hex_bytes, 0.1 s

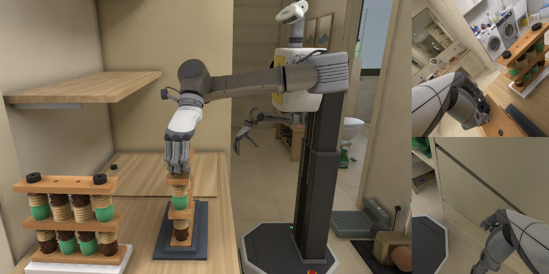R 249 608 1602, 38 93 0, -93 38 0, 104, tips 9 -10 133, 25 112 135, 7 113 135, -11 113 131. L -70 282 629, 0 100 -1, 24 1 97, 22, tips 15 -29 135, 25 -69 136, 7 -66 136, -11 -65 132. Base. Camera 1400, 0 31 95, 100 1 0

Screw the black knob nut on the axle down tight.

8008008008008008000008008008008008008008008008008008008007FC8047FE7F7800A7EF0880C79C7DF7F583D7ED8008127FA800800800800800800
